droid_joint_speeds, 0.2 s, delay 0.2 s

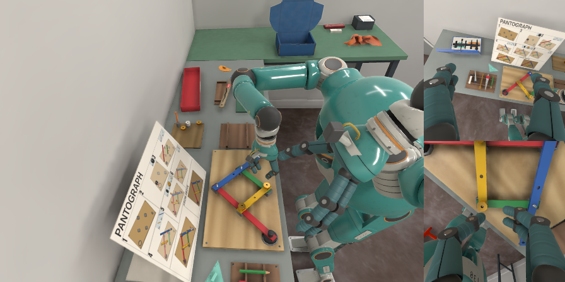R joints 110 29 -65 109 91 -98 150, 362 56 97, 0 0 -100, 69 -72 0, 30, tips 0 -24 145, 12 23 146, -12 23 147. L joints 89 132 -19 116 -59 82 -55, 378 377 434, 68 -2 -73, 3 -100 6, 126, tips 0 75 145, 12 -74 147, -12 -74 147. Torso joints 408. Base. Camera 505 652 809, 3 -73 -68, -100 2 -6

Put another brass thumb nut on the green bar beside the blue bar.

[-0.25, 0.62, 0.14, 0.09, 0.00, -0.01, -2.39, 0.76, 0.000, 0.000, 0.000, 0.000, 0.000, 0.000, 0.000, 0.000, 0.000, 0.01, 0.00, -0.02, 0.01, 0.00, -0.01, 0.00, 0.00, 0.000, 0.000, 0.000, 0.000, 0.000, 0.000, 0.000, 0.000, 0.000, 0.003, 0.000, 0.000, 0.00]
